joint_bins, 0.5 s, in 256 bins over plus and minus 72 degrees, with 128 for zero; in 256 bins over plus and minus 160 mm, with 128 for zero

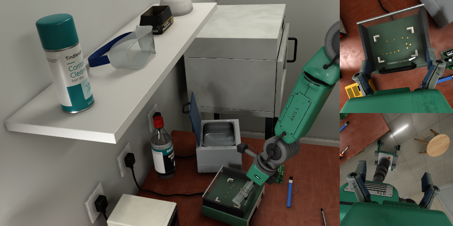R joints 145 24 71 98 139 92 -114, 384 -113 1162, 0 0 -100, 0 -100 0, 116. L joints 149 1 -19 134 -6 13 21, 433 444 870, 43 25 -87, 50 -86 0, 116. Torso joints 219. Base. Camera -214 966 1666, 77 -37 -52, -49 -87 -11

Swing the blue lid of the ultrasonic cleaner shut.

128 128 128 128 128 128 128 255 142 111 129 115 138 101 136 255 128 128 128 128
